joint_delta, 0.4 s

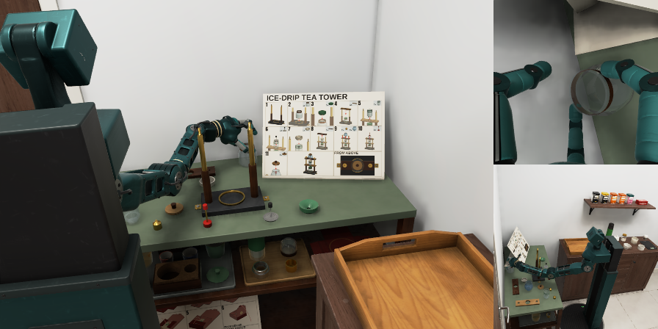R joints 19 58 43 -75 -40 -109, 740 -368 88, 41 -63 -66, -35 55 -75, 65, tips 0 -40 152, 36 21 152, -36 21 152. Torso joints 429. Base. Camera -653 -285 743, 88 -4 -47, -9 -99 -7

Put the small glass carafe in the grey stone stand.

R500499502501500499456t500517495i479488493m521488493 B500500500
